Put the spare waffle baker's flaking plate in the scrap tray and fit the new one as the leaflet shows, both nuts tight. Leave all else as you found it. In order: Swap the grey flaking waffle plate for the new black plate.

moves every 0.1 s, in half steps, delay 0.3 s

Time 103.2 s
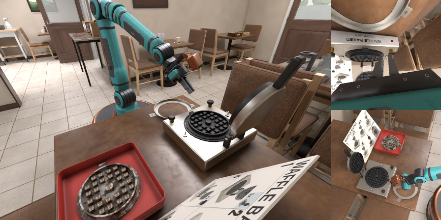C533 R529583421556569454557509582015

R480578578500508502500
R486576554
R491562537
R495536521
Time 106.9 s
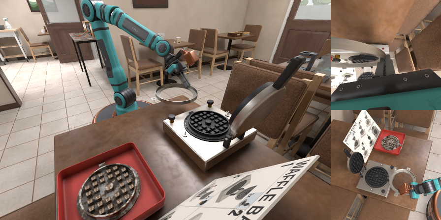C533 R531583432552570451561510579004

R562494392496490501500
R561496392496490501500
R560498395498490501500
R553504404498492501500
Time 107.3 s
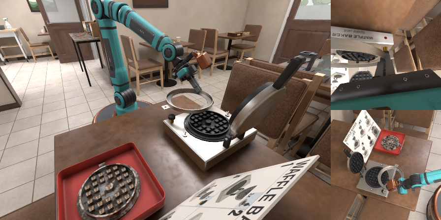C533 R543582414555569454556511582004

R538514431
R520524462496498499500
R505520487
hold
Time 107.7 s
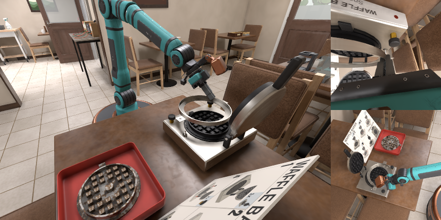C533 R553583396557570457550511586004

hold
hold
hold
hold
